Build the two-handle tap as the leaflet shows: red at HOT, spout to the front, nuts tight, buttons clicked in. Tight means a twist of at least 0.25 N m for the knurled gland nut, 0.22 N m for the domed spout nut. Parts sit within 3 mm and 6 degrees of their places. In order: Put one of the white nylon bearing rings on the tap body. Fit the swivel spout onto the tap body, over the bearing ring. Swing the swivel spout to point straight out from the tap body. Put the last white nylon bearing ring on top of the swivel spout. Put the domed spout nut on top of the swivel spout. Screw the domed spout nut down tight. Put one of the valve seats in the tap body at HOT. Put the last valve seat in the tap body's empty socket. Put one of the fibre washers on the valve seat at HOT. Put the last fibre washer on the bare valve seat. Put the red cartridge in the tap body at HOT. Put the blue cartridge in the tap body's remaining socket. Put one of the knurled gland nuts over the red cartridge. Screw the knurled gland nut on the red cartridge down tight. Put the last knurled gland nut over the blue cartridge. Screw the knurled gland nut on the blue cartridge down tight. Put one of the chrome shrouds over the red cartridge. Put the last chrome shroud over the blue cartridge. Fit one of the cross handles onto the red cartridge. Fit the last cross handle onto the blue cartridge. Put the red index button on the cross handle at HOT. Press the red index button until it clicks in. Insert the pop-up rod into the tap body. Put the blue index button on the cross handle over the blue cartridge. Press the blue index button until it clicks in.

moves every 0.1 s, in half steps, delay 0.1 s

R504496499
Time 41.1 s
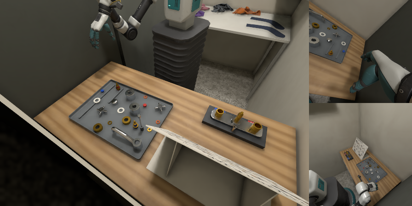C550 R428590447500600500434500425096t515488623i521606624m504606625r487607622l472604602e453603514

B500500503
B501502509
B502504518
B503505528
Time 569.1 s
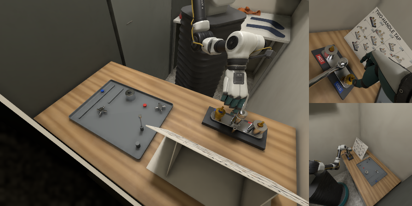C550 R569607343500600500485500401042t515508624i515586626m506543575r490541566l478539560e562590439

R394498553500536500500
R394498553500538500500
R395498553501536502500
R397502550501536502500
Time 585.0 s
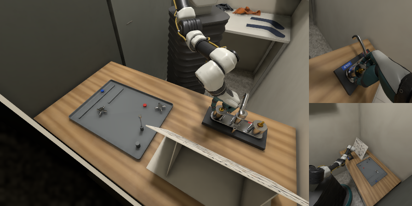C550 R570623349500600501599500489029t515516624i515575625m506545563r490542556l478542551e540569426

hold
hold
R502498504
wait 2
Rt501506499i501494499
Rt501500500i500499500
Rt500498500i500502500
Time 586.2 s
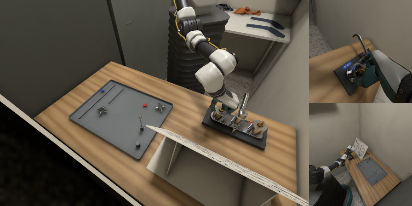C550 R570624349500600501599500489036t515511624i515580625m506544564r490542556l478542551e540569426

Rm500500506l500499503
Rm500500503r500500502l500500502
Rm500500503r500500502l500500503
R502486504m500500504r500500502
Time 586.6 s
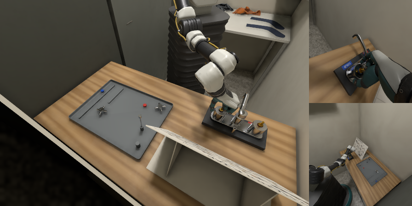C550 R570624349500600500599500489039t515509624i515584625m506544570r490541562l478540555e540569426

R500466504m500500505r500500502l501500502
R492444502498504501500r500500502l501500502
R475424504498512501500m500500501r500500502
R454428508500522500500
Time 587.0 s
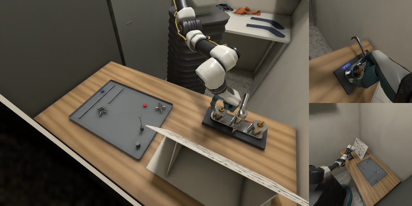C550 R570618349500600500599500489039t515509624i515584625m506543575r490541564l478540558e540570427

R438448511502530499500m500500499l500499501
R427470511502538499500
R421486512500540500500
R418494511501542502500
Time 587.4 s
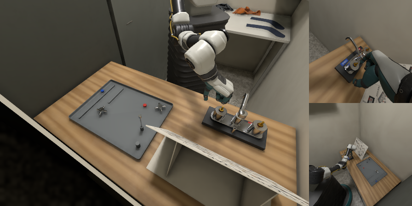C550 R558607350501600500595499469039t515509624i515584625m506543574r490541566l478539560e532577431

R418498511500540500500
R418496511500540500500
R417498513500542500500
R419496513500542500500
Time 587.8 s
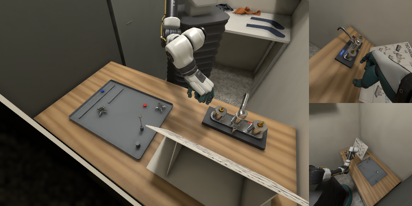C550 R541607352501600500582500443039t515509624i515584625m506543574r490541566l478539560e519584438

R421498512500540500500
R418496511501540502500
R418498511501542502500
R418496511500542500500
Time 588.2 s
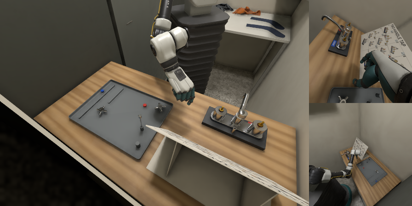C550 R524607354501600500563500422039t515509624i515584625m506543574r490541566l478539560e505587445

R418496511498542501500
R418496511498540501500
R419498513500540500500
R417498513500542500500
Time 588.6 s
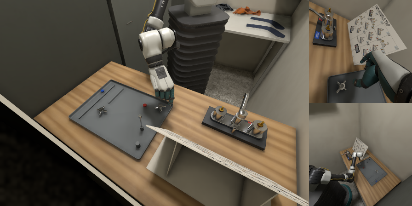C550 R505607356501600500534500406039t515509624i515584625m506543574r490541566l478539560e489585454

R418496511501542502500
R418496511501542502500
R418496511500542500500
R418498511500540500500
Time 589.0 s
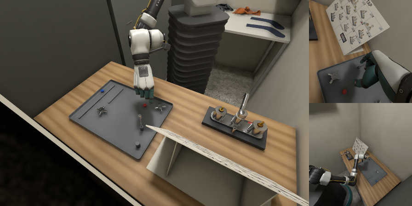C550 R490607357500600500509500400039t515509624i515584625m506543574r490541566l478539560e481582458

R418498511500540500500
R418496511501542502500
R419496513501542502500
R420496510498542501500
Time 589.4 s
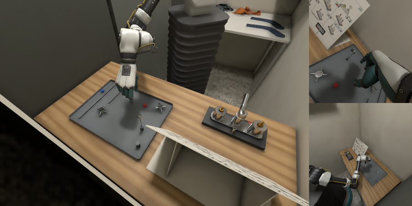C550 R472607359501600500480500402039t515509624i515584625m506543574r490541566l478539560e473577462

R418498511498540501500
R418496511500542500500
R418496511501542502500
R418498511501542502500
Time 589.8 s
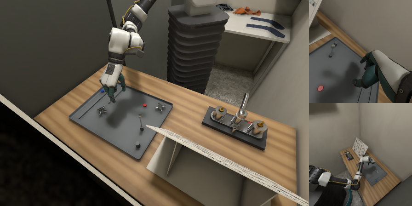C550 R453607362501600500449500414039t515509624i515584625m506543574r490541566l478539560e467572463

R418502511501540502500
R418512511500540500500
R421532512500540500500
R433556510501536502500
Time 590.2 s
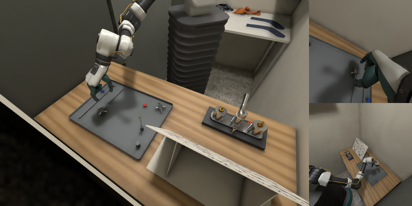C550 R438609363501600500429500429039t515509624i515584625m506543574r490541566l478539560e467570461

R454580506501526502500
R478582505499514503500
R493562504
R501534502
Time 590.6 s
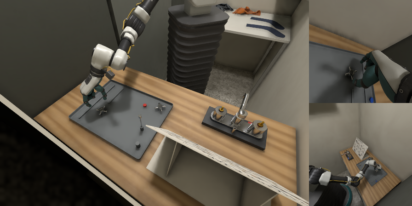C550 R427625364500600500417500445039t515509624i515584625m506543574r490541566l478539560e474575456

R503516501
R504508503
R504500503500500500500
R504498503
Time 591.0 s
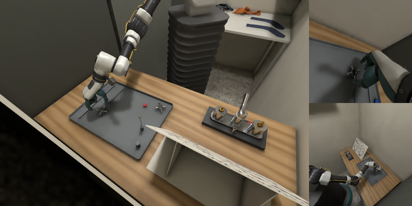C550 R427629364500600500417500444039t515509624i515584625m506543574r490541566l478539560e476576455

hold
hold
hold
R503512501500504500500t500512500i500489500
R502528499500508500500
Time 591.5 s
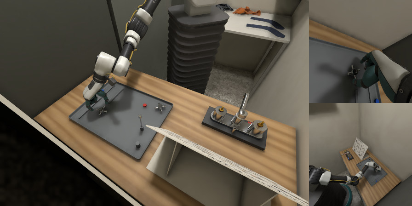C550 R427629364500600500417500445039t515510624i515584626m506543574r490541566l478539560e476576455

R502536499t500502500i500498500
R500532500501504502500t501506499i501494499m500500499r500500499l501501499
R503518501t500502500i500497500m500500501r500500501l501500500
Rm500500501
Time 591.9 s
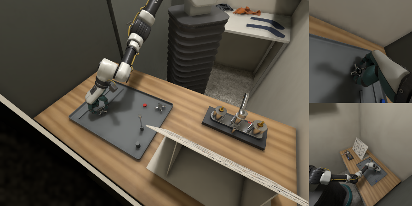C550 R427637364500600500414500448024t515519624i515574625m506543574r490541565l479539559e480577451

Rt500501500i500498500m500500501r500500501
R502496504t500506499i501492499m500500498r500500498l500500498
Rt500501500i500499500m500500499r500499500l500501500
R502496504t500503500i500496500
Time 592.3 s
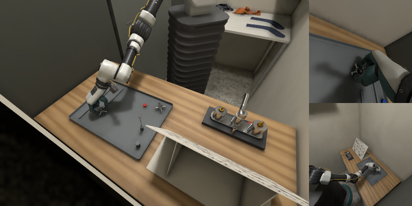C550 R427637364500600500414500448017t515524624i516568625m506543574r490541565l479539559e481578451

Rt499502501i499497501m500500501r500500501l500500501
hold
Rt500504500i500495500
Rt500505500i501493500
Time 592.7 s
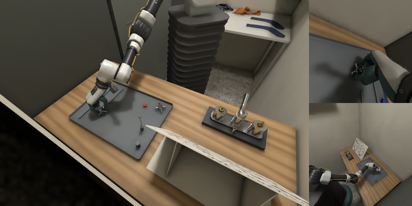C550 R427637364500600500414500448014t515525625i515566626m506543574r490540566l479539560e481578451

Rt500501500i501493500
Rt500504499i500494498
Rt501509498i501491497m500500498r500500498l500500498
Rt502514496i502489495m500500497r500500497l501500497
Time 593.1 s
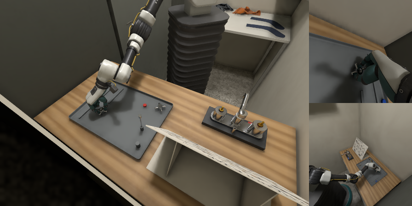C550 R427637364500600500414500448012t515525625i515562626m506543574r490540566l478539560e481578451

Ri502490496m500500497r500500497
Rt501515496i502488496m500500497r500500497l501501497
Rt501513497m500500497r500500497
R504484503m500500497r500500497l500500498
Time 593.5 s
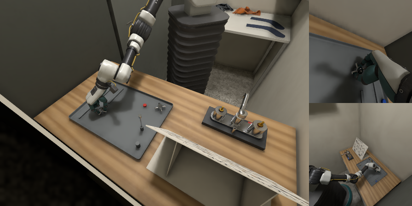C550 R427637364500600500414500448010t515527624i516563625m507544570r490540562l479540556e481578451

R504466503m500500497r500500497l500500498
R501446502
R499430503m500500497r500501497l500501498
R504418503
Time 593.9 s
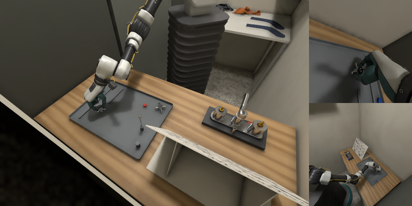C550 R427628364500600500414500448011t515527624i516562625m507544567r490540559l479540553e477576453

R507414501499498498500m500500497l500501498
R520416499499496498500
R535420493500492500500m500501498r500501499l500501499
R556432487500486500500
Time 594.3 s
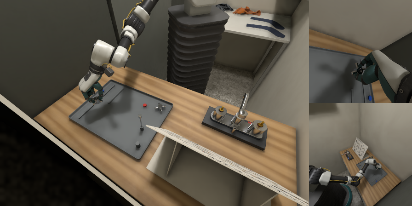C550 R429614363500600499415500447011t515527624i516562625m507544564r490541557l478541552e472573455

R578448480500480500500
R595468476500476500500r499502499
R603484474502474499500
R609494471502472499500
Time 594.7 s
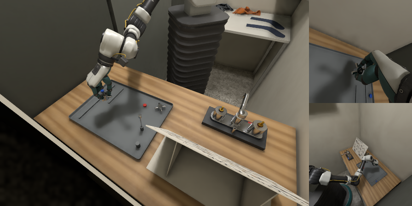C550 R448605358500600500425500434011t515527624i516562625m507545563r490543556l478542551e476576454

R611496472500472500500
R610498473500472500500
R608496474500472500500
R608496474499472498500
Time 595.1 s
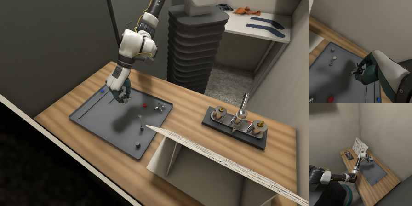C550 R470606352500600500440500420011t515527624i516562625m507545563r489543556l478542551e489582449

R610496473499472498500
R610496473500472500500
R608496474500474500500
R610496473499472498500
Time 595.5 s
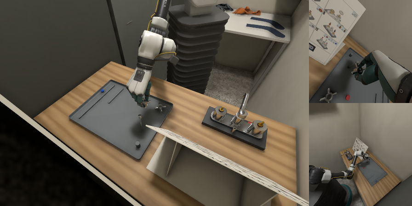C550 R492606346500600500457500410011t515527624i516562625m507545563r489543556l478542551e505585444

R607494472499472498500
R603496474498474501500
R600496476498476501500
R587496480500478500500
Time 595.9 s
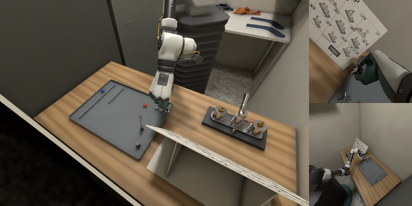C550 R510606341500600500472500404011t515527624i516562625m507545563r489543556l478542551e516585440

R562494486500484500500
R538496494500490500500
hold
hold
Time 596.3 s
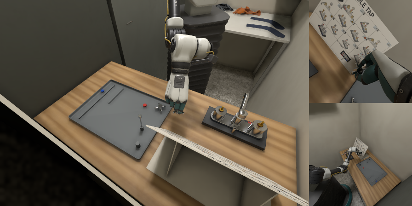C550 R522605338500600500482500402011t515527624i516562625m507545563r489543556l478542551e526584438

hold
B501504504
B505516513
B510531526
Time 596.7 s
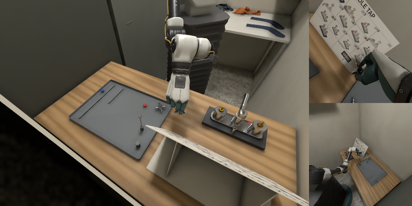C550 R523606338500600500483500401011t515527624i516562625m507545563r489543556l478542551e527584437

B513542535
B514546539
B513541534
R492498501 B509528524
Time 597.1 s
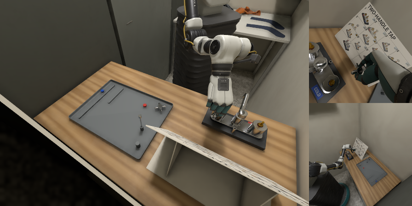C550 R567605332499600500494500400011t515527624i516562625m507545563r489543556l478542551e557584432

hold
hold
hold
hold
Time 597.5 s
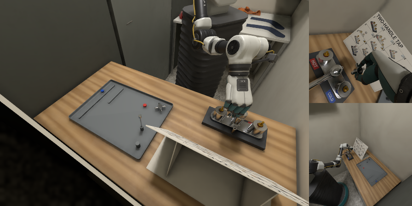C550 R569605332500600500496500400011t515527624i516562625m507545563r489543556l478542551e559584431

hold
hold
hold
hold
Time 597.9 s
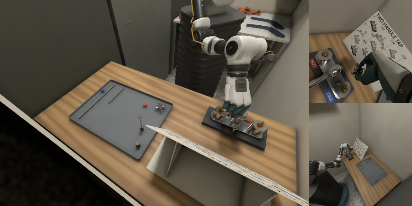C550 R570606332500600500496500400011t515527624i516562625m507545563r489543556l478542551e560583431

hold
hold
hold
R513482502500498500500
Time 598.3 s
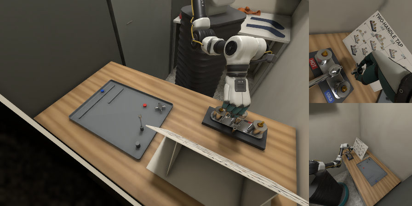C550 R569606332500600500496500400011t515527624i516562625m507545563r489543556l478542551e560584431

R527470499500494500500
R557472495500486500500
R584486492500480500500
R602494490500474500500
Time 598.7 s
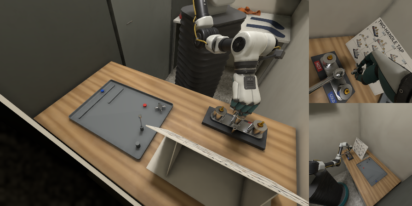C550 R579602331500600501504501400011t515527624i516562625m507545563r489543556l478542551e567580429

R605496486498474501500
R598506489498476501500
R584520492500480500500
R552528497499486498500
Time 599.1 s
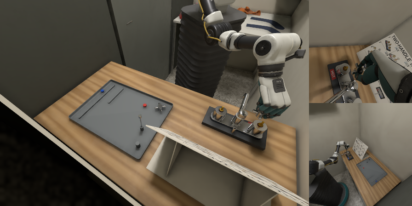C550 R597603328500600500519500402011t515527624i516562625m507545563r489543556l478542551e575576427

R519524500
R503518503
R501510502
hold
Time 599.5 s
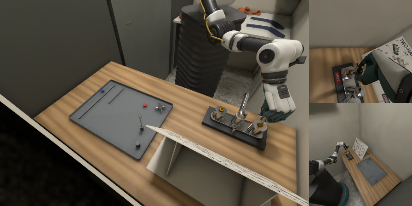C550 R601609327500600500524500403011t515527624i516562625m507545563r489543556l478542551e578574427

hold
hold
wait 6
R503496503500498500500
R505498502501494502500
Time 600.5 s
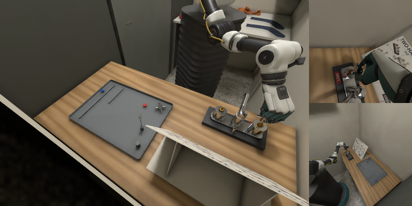C550 R601609327500600500523500403011t515527624i516562625m507545563r489543556l478542551e578575428

R507502502501492502500
R507504502498492501500
R505504502
R503504503500496500500
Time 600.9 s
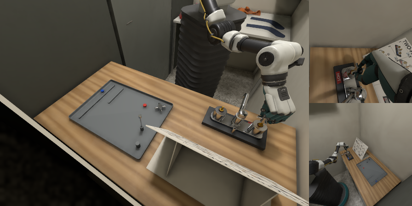C550 R602610327500600500528500404011t515527624i516562625m507545563r489543556l478542551e578574427

R501506504
R501506504
R501508504
R503506503
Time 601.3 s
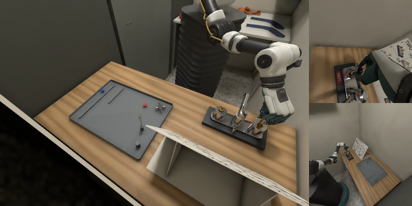C550 R603612327500600500530500404011t515527624i516562625m507545563r489543556l478542551e578574427

R501506504
R501506504
R501508502
R501508502
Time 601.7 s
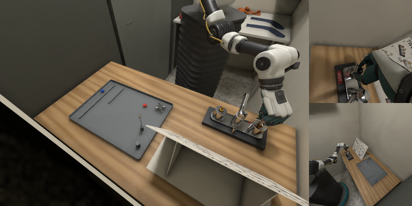C550 R603615327500600500530500404011t515527624i516562625m507545563r489543556l478542551e578575428

R501504502
hold
hold
Rt501510498i501491498
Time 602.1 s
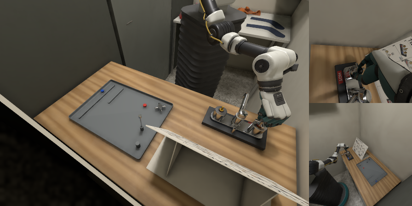C550 R603616327500600500530500404011t515527624i516562625m507545563r489543556l478542551e578575428

Rt500503499i500497499
Rt500499500i500501500
Rt500496500i500503500
Rt500495500i500505500
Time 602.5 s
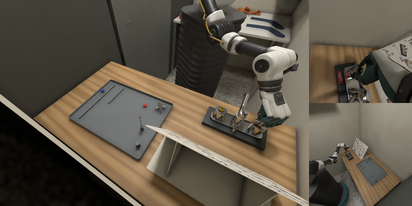C550 R603616327500600500530500404013t515527624i515564626m507545563r489543556l478542551e578575428

Rt500493500i500509500m500501503r500498504l501498503
Rt500497500i500507500m500498507r500499503l500499503
R501496504i500503500m500499508r500498507l501498505
Rm499499507r500500504l500499503
